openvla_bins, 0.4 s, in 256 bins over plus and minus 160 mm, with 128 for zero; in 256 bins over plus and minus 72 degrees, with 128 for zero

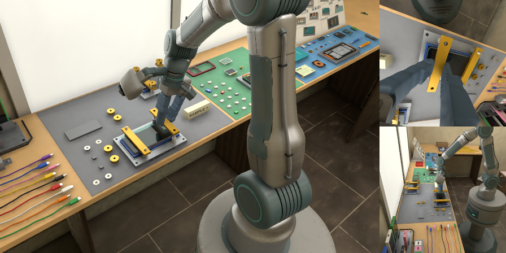R -86 -19 1020, -25 80 54, -75 20 -64, 20. Base. Camera 760, 6 -73 -68

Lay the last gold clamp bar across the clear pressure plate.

128 131 131 128 128 128 42 128 128 128
